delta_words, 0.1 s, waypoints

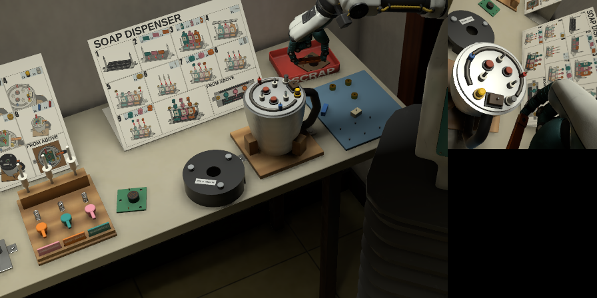R 122 1119 1442, 11 99 6, -99 11 0, 32, tips 15 14 125, 15 77 125, 6 45 63, -10 42 56, -22 42 51. Base. Camera 2150, -5 70 71, 100 7 0

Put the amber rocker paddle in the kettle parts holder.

R right 23 down 16 away 11 tipaway 1 cw 16 tipright 1 close 15t501519497i501483497m500500500r500499501l501499501 B501500500
